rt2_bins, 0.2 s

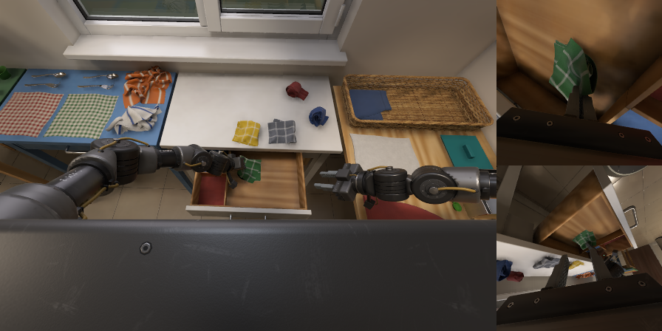R 368 -252 889, 35 57 -74, -85 52 0, 40. L 504 28 711, 33 -43 -84, 3 89 -45, 3. Base. Head 0 64. Camera 112 0 1536, 43 0 -90, 0 -100 0

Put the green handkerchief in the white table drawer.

0 128 128 128 128 128 128 163 130 133 124 125 128 128 247 128 128 128 128 128
